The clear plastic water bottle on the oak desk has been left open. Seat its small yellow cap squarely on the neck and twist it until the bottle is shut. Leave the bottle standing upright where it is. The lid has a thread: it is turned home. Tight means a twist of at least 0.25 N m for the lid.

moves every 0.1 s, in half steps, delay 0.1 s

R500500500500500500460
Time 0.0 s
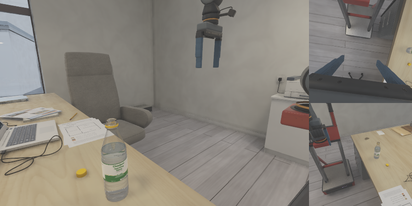C512 R559500431500600500424500436128e639404366

R485504492500490500460
R462512478500476500460
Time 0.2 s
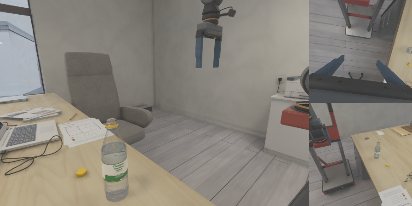C512 R559500430500600500424500435128e639404366

R432522460500460500500
R407530447500444500460
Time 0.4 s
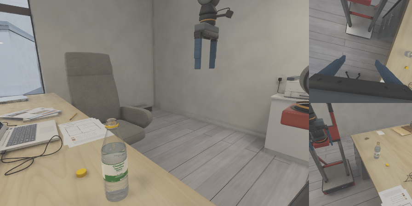C512 R554502427501600500432501427107e638403368

R394536438500434500462
R391538437499432502500
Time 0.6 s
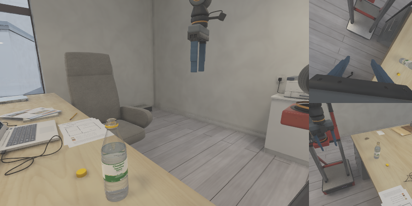C512 R541506419502600501455501411063e629403373

R391538437499432502500
R391538437499434502500
